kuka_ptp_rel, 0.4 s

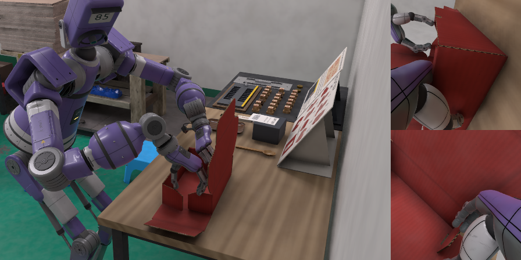R joints 79 47 -41 108 51 -80 27, 565 -192 85, -1 0 -100, 96 28 -1, 53, tips 15 13 124, 21 81 125, 4 80 124, -12 83 122. L joints 86 46 -73 109 44 -33 -27, 576 51 32, 69 -3 -73, -7 99 -11, 5, tips 12 -37 123, 21 -56 124, 5 -58 124, -13 -60 121. Torso joints 374. Base. Camera 940 -1153 764, -31 85 -43, 93 36 4

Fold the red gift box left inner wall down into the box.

R: PTP_REL {A1 -0.20, A2 0.04, A3 -0.04, A4 0.11, A5 -0.10, A6 0.09, A7 0.08}
R: GRIP(53.5)
L: PTP_REL {A1 1.28, A2 0.12, A3 -1.31, A4 -0.07, A5 0.48, A6 -0.20, A7 0.55}
L: GRIP(9.9)
L: SET_thumb({thumb_x -3.0, thumb_y 12.4, thumb_z 3.2})
L: SET_index({index_x 0.3, index_y -5.7, index_z 1.8})
L: SET_middle({middle_x 0.0, middle_y -4.9, middle_z 0.9})
L: SET_ring({ring_x -0.1, ring_y -4.4, ring_z 0.3})
SET_torso({t1 1.1})
